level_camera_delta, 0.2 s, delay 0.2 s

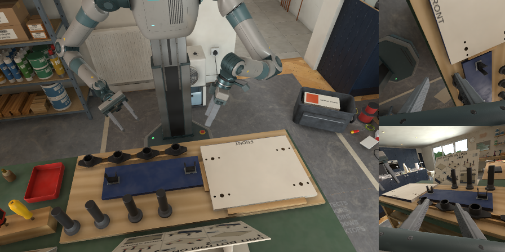R -295 778 759, 63 19 -76, -77 30 -56, 68. L 57 748 751, -34 93 -15, -6 -18 -98, 68. Base. Camera 1749, -2 73 69, 100 3 0

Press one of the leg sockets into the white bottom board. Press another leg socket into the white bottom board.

R470519461523518516500 L434526479472559462500 B500500500
